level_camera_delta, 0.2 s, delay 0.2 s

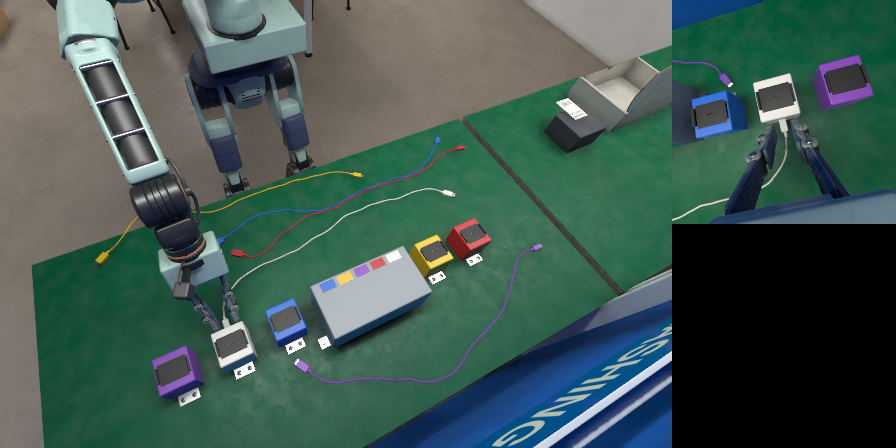R -190 702 195, 17 92 -35, -89 -1 -45, 27. Base. Camera 764, 4 86 51, 100 -5 0

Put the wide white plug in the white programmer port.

R509475531500496500499 B500500500
